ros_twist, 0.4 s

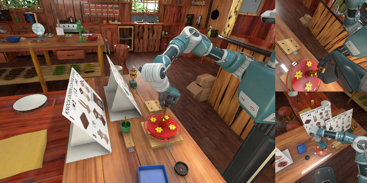R 473 23 185, 0 1 -100, -81 -58 -1, 9, tips 15 34 123, 24 57 125, 6 60 125, -10 42 56, -22 42 51. Base. Camera 587 576 593, 3 -85 -52, -100 -6 4

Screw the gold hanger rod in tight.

twist: {linear: {x: -0.002, y: 0.000, z: 0.000}, angular: {x: 0.00, y: 0.02, z: -2.09}}
gripper: {position: 0.000}
thumb: {thumb_x: 0.001, thumb_y: -0.011, thumb_z: 0.004}
index: {index_x: 0.002, index_y: 0.005, index_z: 0.002}
middle: {middle_x: 0.001, middle_y: 0.004, middle_z: 0.002}
ring: {ring_x: 0.000, ring_y: 0.000, ring_z: 0.000}
little: {little_x: 0.000, little_y: 0.000, little_z: 0.000}
cmd_vel: {linear: {x: 0.000, y: 0.000}, angular: {z: 0.000}}
